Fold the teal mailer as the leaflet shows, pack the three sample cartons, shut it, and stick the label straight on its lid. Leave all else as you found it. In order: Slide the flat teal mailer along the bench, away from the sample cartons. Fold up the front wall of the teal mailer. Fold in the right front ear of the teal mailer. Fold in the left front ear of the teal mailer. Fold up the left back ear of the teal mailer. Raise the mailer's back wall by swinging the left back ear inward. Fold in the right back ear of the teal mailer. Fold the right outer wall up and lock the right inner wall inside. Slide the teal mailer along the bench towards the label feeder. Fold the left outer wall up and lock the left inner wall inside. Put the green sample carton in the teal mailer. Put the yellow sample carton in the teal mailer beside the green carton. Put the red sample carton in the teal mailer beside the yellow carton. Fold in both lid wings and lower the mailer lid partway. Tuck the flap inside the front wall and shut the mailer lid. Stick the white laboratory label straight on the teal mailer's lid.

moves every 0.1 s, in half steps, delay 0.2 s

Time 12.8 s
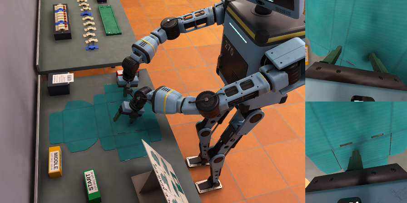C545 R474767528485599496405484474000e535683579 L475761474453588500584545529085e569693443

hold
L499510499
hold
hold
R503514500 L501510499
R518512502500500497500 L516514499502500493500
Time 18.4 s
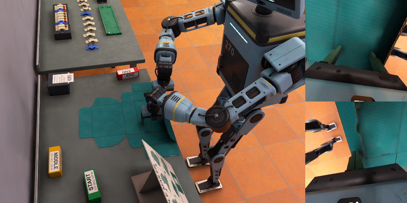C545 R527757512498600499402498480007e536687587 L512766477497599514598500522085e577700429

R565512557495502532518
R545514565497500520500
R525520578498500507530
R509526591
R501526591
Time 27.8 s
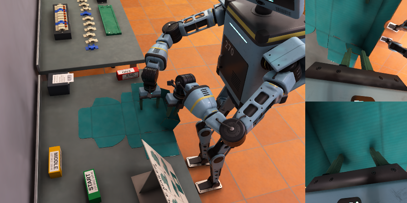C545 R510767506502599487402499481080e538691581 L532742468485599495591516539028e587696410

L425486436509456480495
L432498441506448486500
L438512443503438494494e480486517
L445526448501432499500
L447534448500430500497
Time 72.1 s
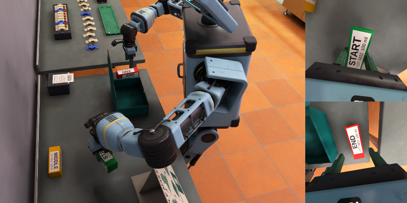C545 R478743574500600500466500594075e532670626 L463742411500600499579501561047e511654361

L575480582500462500500e476492521
L573484581500462500500e470498526
L575490585501464498500e460506539
L568488589500464500500e453506551
L560496594500464500500e443512568
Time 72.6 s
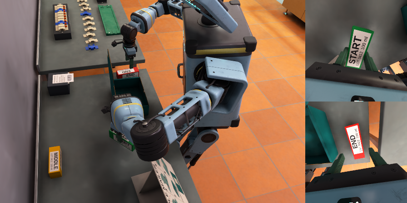C545 R478743574501600500466500594075e532671626 L482737434500600499554501584047e505653366

L550500600501462498500e436518583
L532502606501462498500e437522598
L519502609500464500500e444524606
L502502610500464500500e454522608
L492506611500464500500e463522608
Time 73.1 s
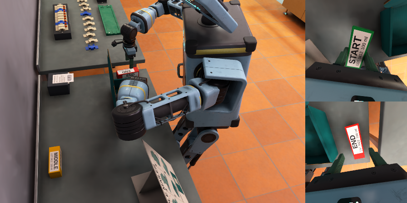C545 R478743574500600500466500594075e532670626 L494737461500600499523501597047e489657386

L481506610502464501500e473520603
L470504608502464501500e483518599
L464506607502464501500e489518596
L463506597500466500500e496518589
L476502560500480500500e500510554
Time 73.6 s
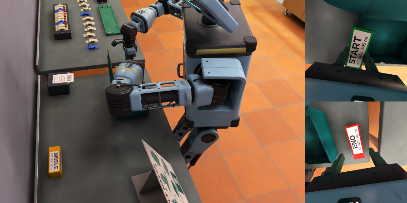C545 R478743574500600500466500594075e532670626 L489738490500600499489501599047e480662415

L490500520502494501500
L498498499
hold
hold
hold
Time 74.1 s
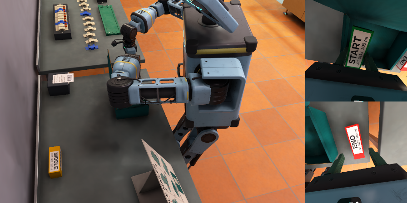C545 R478743574500600500466500594075e532670626 L485739501500600500477500597047e479665427

L493520500
L487542499
L491558499
L497564501
L500566500e507534511
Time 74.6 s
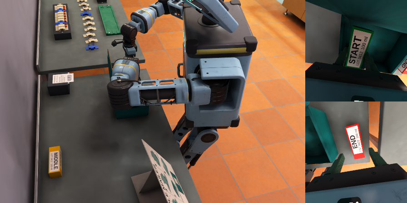C545 R478743574500600500466500594075e532670626 L484745501500600500477500597047e480668427

L500562500e507530511
L500544500
L500528500500500500510
L500512500
hold
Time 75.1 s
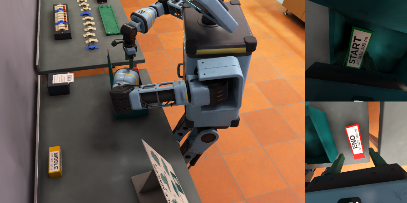C545 R478743574500600500466500594075e532670626 L483760501500600500477500597049e482676430

hold
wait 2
L500472500
L500440500
L498412499
L501400494499502502503e486436485
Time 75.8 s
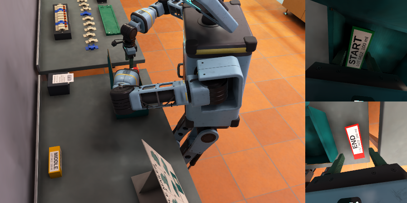C545 R478743574500600500466500594075e532670626 L484759501500600500477500597057e482676430

L509404466496516502500e487430467
L517420433493530503500e494438443
L509436407491536504500e501444424
L496448397491538504500e510448413
L483464392491538504500e517458405
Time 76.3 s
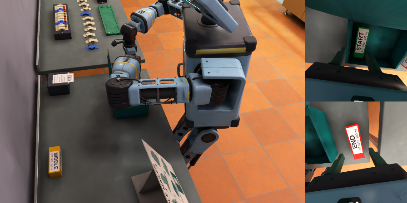C545 R478743574500600500466500594075e532670626 L485735494498600498488502599060e479661421

L470476391491538504504e523466402
L459490394491536504500e529478408
L448498397492536505503e534482411
L439506403492538505500
L433514409491538504500
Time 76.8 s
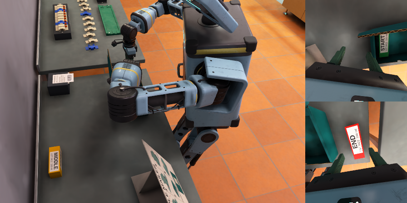C545 R478743574500600500466500594075e532670626 L480726466492599492522510597064e484650396

L425516415490538506500
L420522420491538507504
L417526425492538505500
L411528431492538505500e514504480
L407530437491538507500e506504494
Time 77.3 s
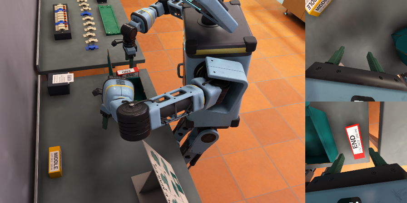C545 R478743574500600500466500594075e532670626 L462730441484598489554518582069e494650379

L403530444491538507503e499510502
L403534452491538507500e491518511
L400534457491538507500e484522519
L399532463492538505500e481524528
L396534468492538505503e476530539
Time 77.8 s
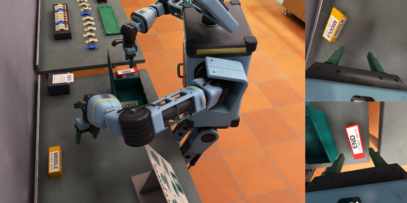C545 R478743574500600500466500594075e532670626 L437738424475596489578527557072e495652377

L393534473491538507500e473538549
L400534480491536507500e472544555
L435522492495522504500
hold
hold
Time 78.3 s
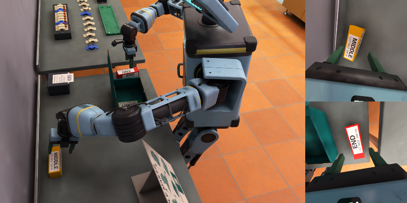C545 R478743574500600500466500594075e532670626 L409747414468594491591533525075e488662388

hold
hold
hold
hold
L499502502
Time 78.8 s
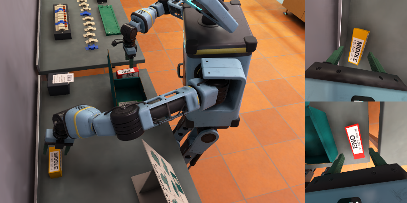C545 R478743574500600500466500594075e532670626 L407748414467594491591534523075e488663390

hold
hold
hold
L501522491500500500497
L499546483500498500500
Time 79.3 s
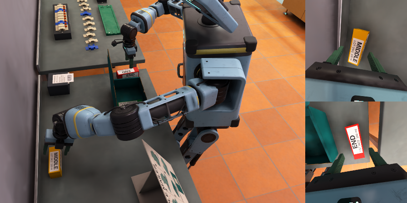C545 R478743574500600500466500594075e532670626 L406748414467594491591534523075e488663390

L493558484500498500497
L484552492
L485540498500500500497
L491526499
L496512500
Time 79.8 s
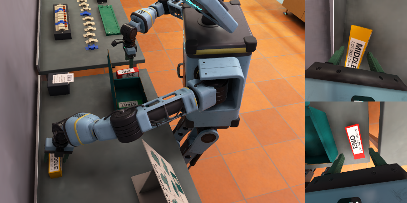C545 R478743574500600500466500594075e532670626 L404761411467594491591534524066e487673396

hold
hold
L501500498500500500497
hold
L498500499500500500497
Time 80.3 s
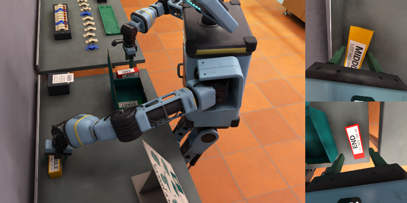C545 R478743574500600500466500594075e532670626 L404763411467594491591534524063e487675397

hold
L500500500500500500497
hold
L500500500500500500497
hold
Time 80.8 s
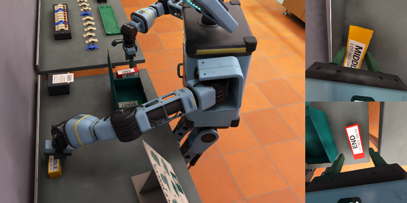C545 R478743574500600500466500594075e532670626 L404763411467594491591534524057e487675397

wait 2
L500500500
L500496500
L500494500
L500492500499500502497
L498492499
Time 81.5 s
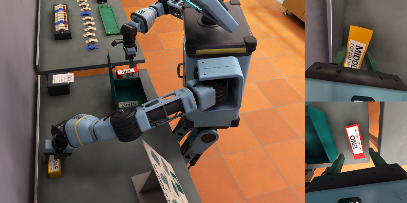C545 R478743574500600500466500594075e532670626 L404762411467594491591534524055e487674397

L498492499
L499492502502500501497
L499492502
L500492500500500500497
L500492500
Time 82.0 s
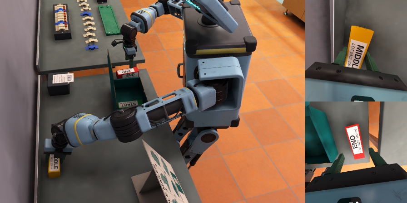C545 R478743574500600500466500594075e532670626 L404760411466594492591535524051e487673396

L500484500500500500497
L500476500e498478492
L498464499e499470490
L500452500
L500424500
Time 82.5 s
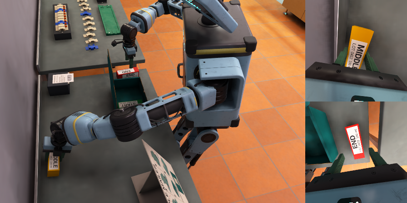C545 R478743574500600500466500594075e532670626 L403756411467594492591534524048e487670394

L500406500
L501432498
L503476499500500500497
hold
hold
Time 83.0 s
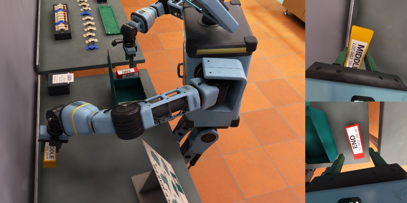C545 R478743574500600500466500594075e532670626 L404739411467594492591535524048e488659389

hold
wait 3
B499499501
B496495503
B492490507
B488485511
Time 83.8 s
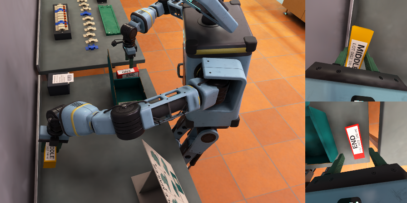C545 R478743574500600500466500594075e532670626 L404739411467594492591535524048e488659388

B484480515
B480475518
B477471521
B475469523
B473466525
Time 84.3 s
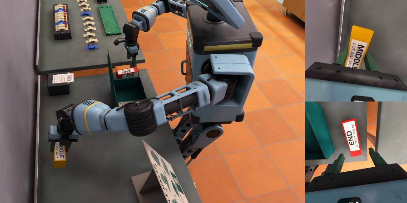C545 R482743578500600500462500592075e533670633 L415739412467594490590534528048e501659394

B472464526
B471463527
L499498502 B471462527
B471462527
B472464526
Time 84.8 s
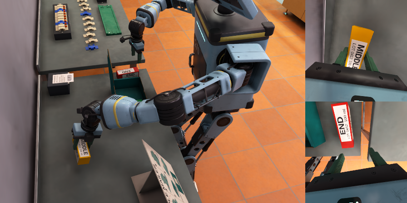C545 R489743588500600500453500588075e535670647 L438739417468594487587535536048e525659406

B473467525
B475469523
B478472521
B481476518
B484480515
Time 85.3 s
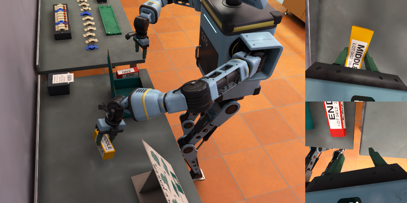C545 R495743599500600500445500583075e535670662 L461739423469594484583535544048e548659421

B488485511
B492490507
B496495503
hold
hold
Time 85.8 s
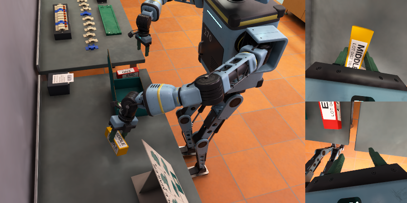C545 R498743605500600500441500580075e535670670 L473739428470594482580535548048e560659430

hold
hold
hold
R472506461500510500500
R441510418500520500500
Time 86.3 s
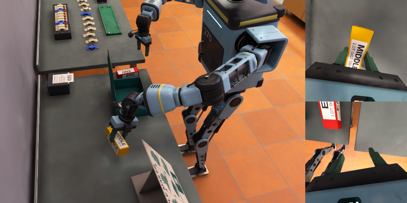C545 R498743605500600500441500580075e535670670 L473739428470594482580535549048e560659430

R428512401500526500500
R428512401500526500500
R430512404500524500500
R434512411500524503500
R460508445500516503500e473504438
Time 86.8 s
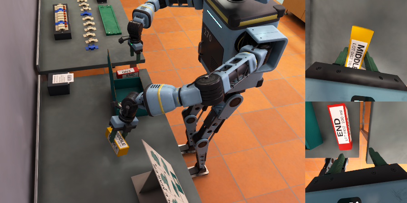C545 R483746583501600500457500590075e519678646 L473739428470594482580534549048e560659430

R485502481
hold
hold
hold
hold
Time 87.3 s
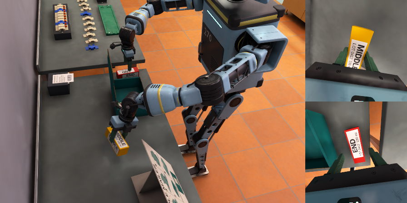C545 R476747573500600500466500594075e515678638 L473739428470594482580535548048e560659430

R497526500500500500497
R497550500500502500496
R500562500500502500497
R499556501500500500500
R499544501500500500497
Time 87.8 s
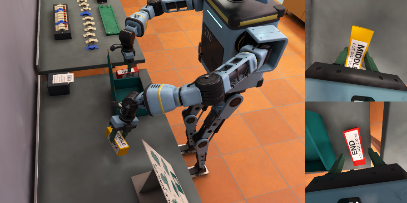C545 R476753573500600500466500594071e516681637 L473739428470594482580535549048e560660430

R500530500
R500514500499500501497
hold
R501500501500500500497
hold
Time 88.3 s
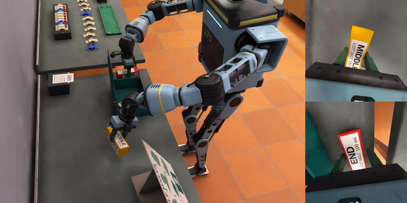C545 R475763574500600500466500594063e517686635 L473739428470594482580535548048e560659430

R500500500500500500497
hold
R500500500500500500497
hold
R500500500500500500497
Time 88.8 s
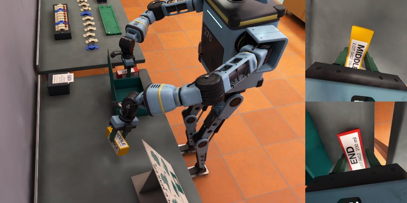C545 R475763574500600500466500594057e517686635 L473739428470594482580535549048e560659430

hold
R500500500500500500497
hold
R500500500500500500497
hold
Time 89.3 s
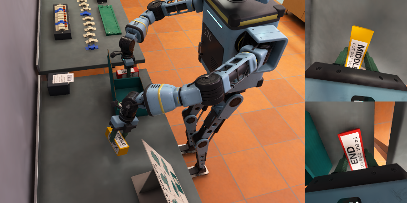C545 R475763573500600500466500594048e517686635 L473739428470594482580535548048e560659430

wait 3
R500488500 L533486535504482499500
R500474500 L564472572510466496500
R500448500 L573466591512458495500
R501434501 L570472593512458495500e506468495
R500452500 L561476599512458495500
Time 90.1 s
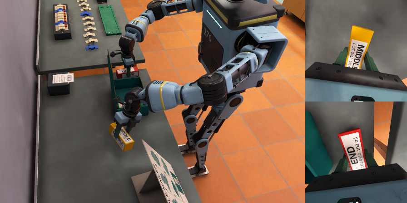C545 R475761573500600500466500594047e517685635 L479736435473595482574532559048e563656427

L554478603512458495500
L544486609513458493500
L535490615513458493500e464494538
L521496620512458492500e454498553
L505502618512458495500e449508563
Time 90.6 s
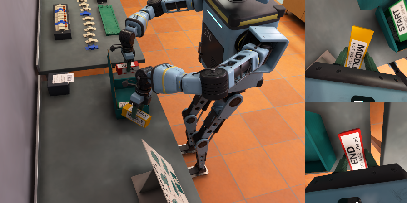C545 R475752573500600500466500594047e516681637 L494730462484598485547521586048e562651429

L490512616512458495500e447520573
L476516612512458495500e448526583
L463522610512458495500e451532591
L455526604512460495500e458536596
L449530601513460496500e463542602
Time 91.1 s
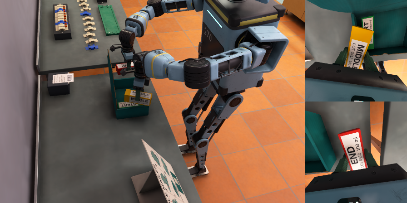C545 R475752573500600500466500594047e516681637 L493732494495599491510509599048e548654447

L447528593511460498500e473540604
L466518558507476499500
hold
L497498497
hold
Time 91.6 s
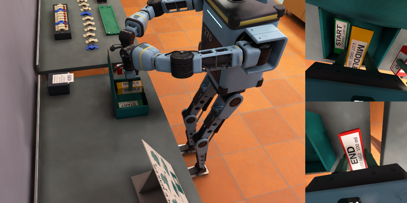C545 R475752574500600500466500594047e516681637 L481739518501600500477500597048e539663472

L499502499
L493520493
L488538487
L492556488
L496562496
